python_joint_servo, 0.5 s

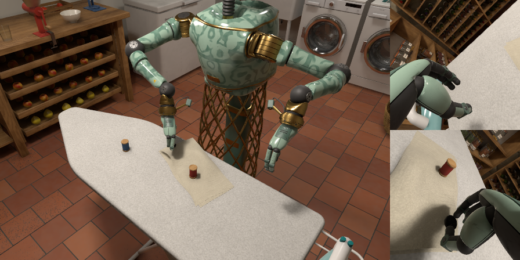R joints 78 21 69 103 -144 -47 65, 382 18 913, -1 -1 -100, 75 67 -1, 10, tips 14 23 91, 15 54 92, 5 37 55. L joints 122 111 58 122 63 57 -154, 346 384 1030, 7 1 -100, -99 -14 -7, 37, tips 12 -15 105, 18 -64 105, 3 -65 105. Torso joints 794. Camera 958 620 1618, -60 -52 -61, -65 76 0
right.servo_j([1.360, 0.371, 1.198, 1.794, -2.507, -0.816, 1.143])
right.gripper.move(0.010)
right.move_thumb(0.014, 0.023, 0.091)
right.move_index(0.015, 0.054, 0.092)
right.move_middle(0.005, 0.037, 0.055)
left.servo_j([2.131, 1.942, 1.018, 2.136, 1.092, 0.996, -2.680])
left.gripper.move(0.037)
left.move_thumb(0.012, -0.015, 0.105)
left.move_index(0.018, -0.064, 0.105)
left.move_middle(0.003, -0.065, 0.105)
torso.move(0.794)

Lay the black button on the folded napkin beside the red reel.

right.servo_j([1.199, 0.024, 1.255, 1.452, -2.604, -1.008, 1.396])
right.gripper.move(0.000)
right.move_thumb(0.014, 0.026, 0.089)
right.move_index(0.016, 0.049, 0.090)
right.move_middle(0.005, 0.037, 0.054)
left.servo_j([2.132, 1.941, 1.019, 2.145, 1.086, 1.001, -2.670])
left.move_thumb(0.012, -0.014, 0.105)
left.move_middle(0.004, -0.065, 0.105)
